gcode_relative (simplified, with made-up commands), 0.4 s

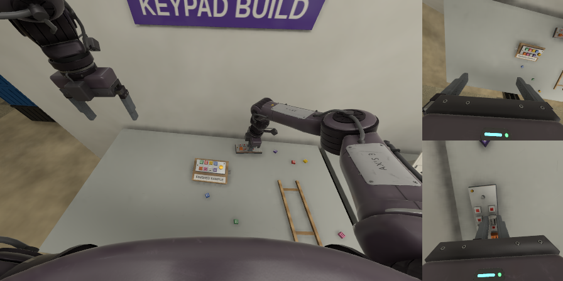R 598 -221 42, 0 0 -100, -100 1 0, 17. L 432 276 431, 0 0 -100, 0 -100 0, 110. Base. Head 0 51. Camera 133 1 694, 62 0 -78, 0 -100 0

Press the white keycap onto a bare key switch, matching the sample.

T1 G91 G1 X-0.9 Y-0.4 Z-11.0 A0.0 B0.0 C0.0 S0.1
T2 G91 G1 X-0.9 Y0.3 Z0.3
